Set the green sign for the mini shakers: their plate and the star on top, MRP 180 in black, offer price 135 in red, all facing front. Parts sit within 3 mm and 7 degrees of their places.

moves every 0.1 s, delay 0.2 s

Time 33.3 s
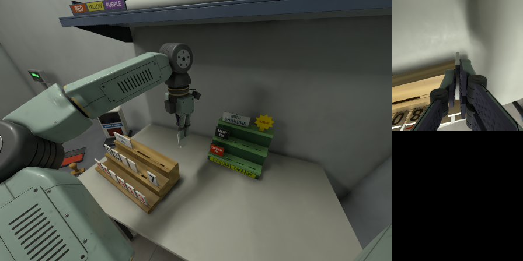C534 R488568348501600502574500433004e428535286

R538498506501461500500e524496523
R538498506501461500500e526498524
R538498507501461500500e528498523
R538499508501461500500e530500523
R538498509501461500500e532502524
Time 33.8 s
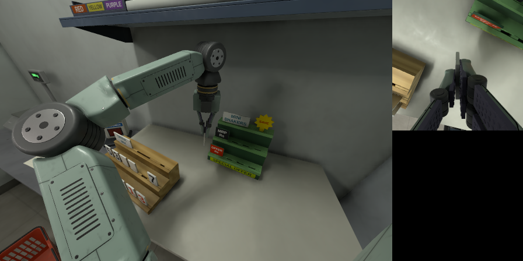C534 R509568352499600503600501499004e440535299

R539500511501461500500e534500521
R539502514501461500500e537496518
R541506520501465500500e541504521
R541511525501470500500e543509522
R533519527501479500500e536511518
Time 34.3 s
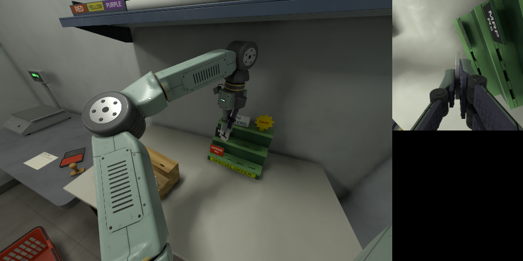C534 R530568358496600503575501566004e459534311

R523522524501488500500
R511519516501495499500
R504514508
R500507502
hold
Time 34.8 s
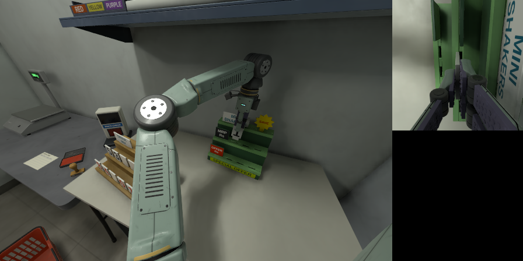C534 R545576370495600502549501587004e476539320

hold
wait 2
R500503500
R500505501
R500507501
R500507500
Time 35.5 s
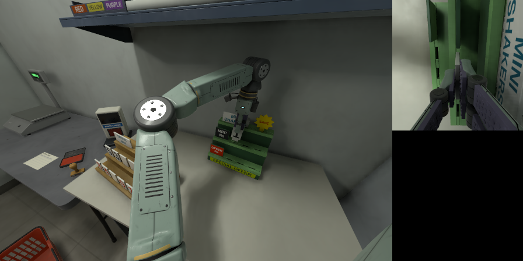C534 R545578370495600502550500587004e475540321

R501506499
R501504499
R500505500499500498500
R498506501498500497500
R498506502498500497500
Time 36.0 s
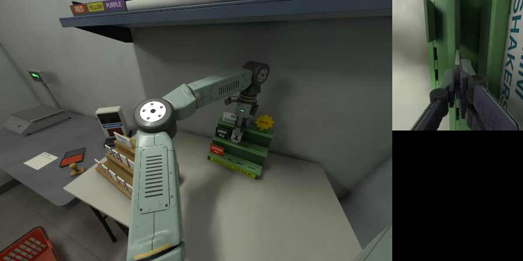C534 R545582370495600502550500587004e474541321

R498505501499500498500
hold
hold
hold
R500500500500500500510
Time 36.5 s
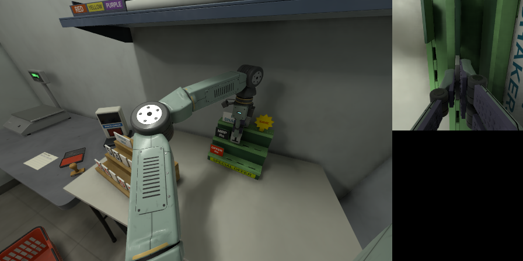C534 R544584371500600500550500587004e471544322

R500500500500500500507
hold
hold
hold
hold
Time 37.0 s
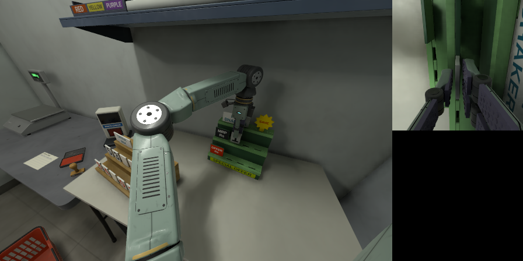C534 R544584371500600500550500587013e471544322

hold
hold
hold
hold
hold
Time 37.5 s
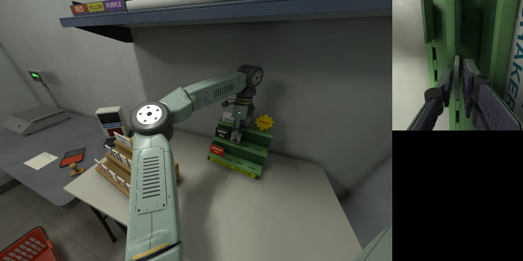C534 R544584371500600500550500587013e471543322

hold
hold
hold
R500495500
R499490500
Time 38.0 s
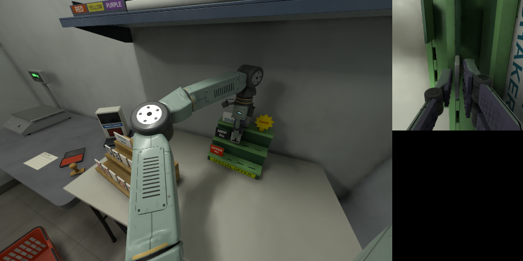C534 R544584371500600500550500587013e471543322

R498483499
R494478498
R484477495
R472480493500500500511
R459482489
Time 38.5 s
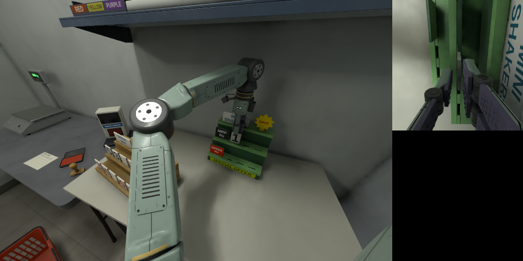C534 R543578370500600500550500587013e472541320

R450483486
R445487484e456498478
R444492483e456502476
R442498483e455505474
R442503483499501500500
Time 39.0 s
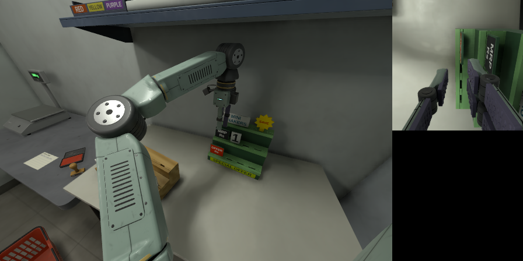C534 R521568364500600501550499587024e454537311

R441507483
R441510484
R442510484499501501500
R441509483e466517467
R442507483e471507460
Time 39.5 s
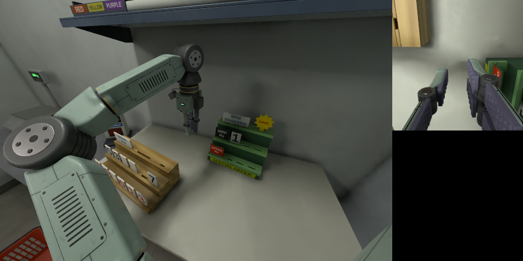C534 R490570354501600501550499586024e430541294

R442507484e475502456
R443508484e478507460
R443513484500501500500e482503457
R447519485e485503459
R452524486e486512467
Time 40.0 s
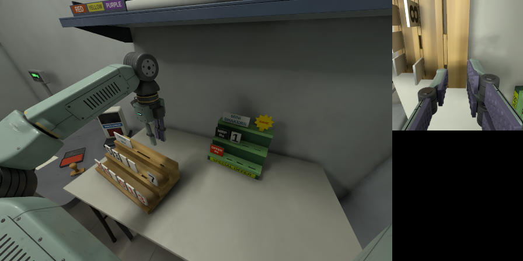C534 R458574345500600500551500586024e415546273

R464526490e489513476
R474526493e495502479
R486518496e499497487
R494512498
R498507499
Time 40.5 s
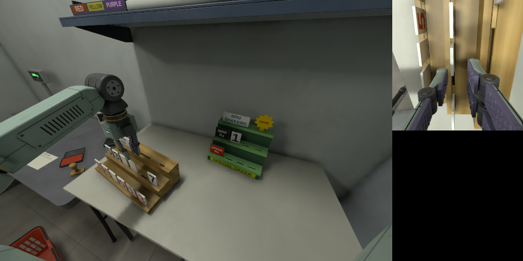C534 R436586338501600500552500585024e409550255

hold
hold
hold
R500504501
R500509501
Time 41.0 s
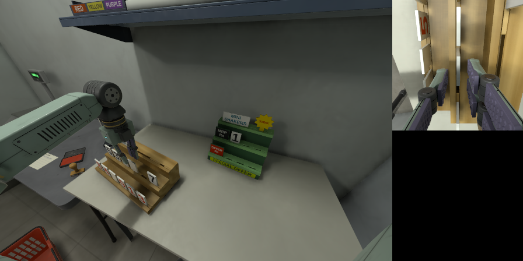C534 R435589337500600500552500586024e408550253

R500512500
R500514500
R500512500
R500509500
R500505500
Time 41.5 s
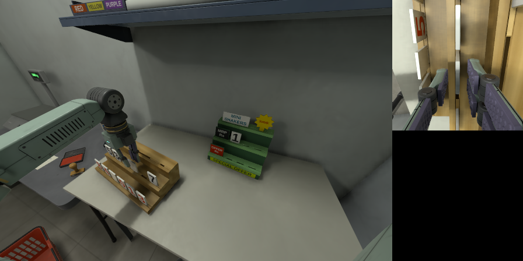C534 R435595338500600500552500586024e408552253

hold
hold
R500500500500500500476
hold
hold
